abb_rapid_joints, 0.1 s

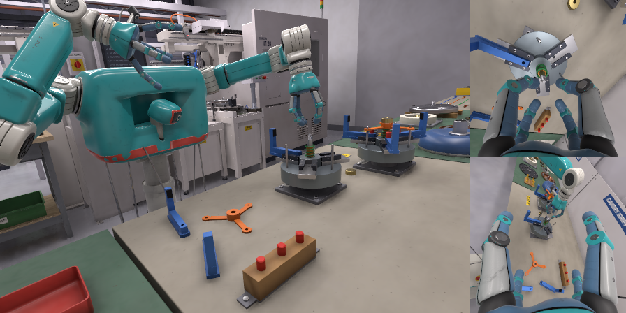R joints 64 41 -8 133 82 -87 127, 368 -79 398, 40 79 -46, 85 -51 -15, 126, tips 0 -73 123, 72 0 123, 0 72 123, -72 0 123. L joints 91 53 -73 84 -89 86 121, 563 224 210, 19 0 -98, 33 94 6, 39, tips 0 26 123, 26 0 123, 0 -26 123, -26 0 123. Torso joints 457. Base. Camera 979 -412 330, -73 62 -27, 66 74 -9
T_ROB_R: MoveAbsJ [64.1,40.5,-8.2,133.4,81.8,-86.7,126.9], vmax, fine, tool0;
T_ROB_R: g_MoveTo 126.1;
T_ROB_R: Set_thumb [0.0,-72.5,123.2];
T_ROB_R: Set_index [72.4,0.0,123.3];
T_ROB_R: Set_middle [0.0,72.4,123.3];
T_ROB_R: Set_ring [-72.4,0.0,123.3];
T_ROB_L: MoveAbsJ [90.8,53.0,-73.1,83.9,-89.2,86.4,120.5], vmax, fine, tool0;
T_ROB_L: g_MoveTo 38.5;
T_ROB_L: Set_thumb [0.0,25.9,123.2];
T_ROB_L: Set_index [25.8,0.0,123.3];
T_ROB_L: Set_middle [0.0,-26.0,123.2];
T_ROB_L: Set_ring [-26.2,0.0,123.2];
Set_torso [457.4];
Set_base [0.0,0.0,0.0];

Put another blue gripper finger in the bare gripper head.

T_ROB_R: MoveAbsJ [63.7,40.5,-8.3,133.6,81.7,-86.6,126.8], vmax, fine, tool0;
T_ROB_L: MoveAbsJ [91.9,52.2,-74.7,82.0,-87.5,86.9,128.6], vmax, fine, tool0;
T_ROB_L: g_MoveTo 38.8;
T_ROB_L: Set_thumb [0.0,26.1,123.2];
T_ROB_L: Set_index [25.2,0.0,123.3];
T_ROB_L: Set_middle [0.0,-26.1,123.2];
T_ROB_L: Set_ring [-26.3,0.0,123.2];
Set_torso [459.0];
